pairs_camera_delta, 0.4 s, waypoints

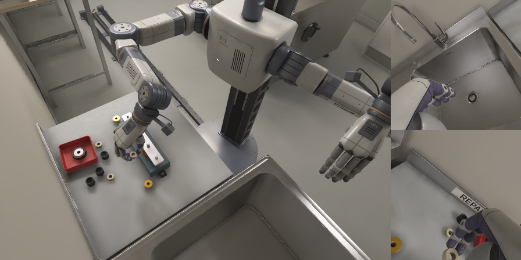R -200 76 819, -6 59 81, -82 44 -38, 16, tips 16 30 124, 23 62 125, 6 61 125, -10 41 57, -22 41 51. L 365 70 665, -5 58 81, 67 -58 46, 96, tips 15 12 123, 21 -106 124, 4 -106 125, -13 -107 122, -28 -104 102. Base. Camera 1673, 5 -58 -81

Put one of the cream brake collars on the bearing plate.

R: position x=+40 y=-42 z=+22 rotation rx=+0.5 ry=+0.3 rz=-0.2 grip=-15 thumb thumb_x=+0 thumb_y=+12 thumb_z=-3 index index_x=-1 index_y=-6 index_z=-2 middle middle_x=+0 middle_y=-7 middle_z=-3 ring ring_x=-1 ring_y=+2 ring_z=-1 little little_x=+0 little_y=+0 little_z=+0 | L: position x=+0 y=+0 z=+0 | base forward=+0 left=+0 turn_left=+0.0
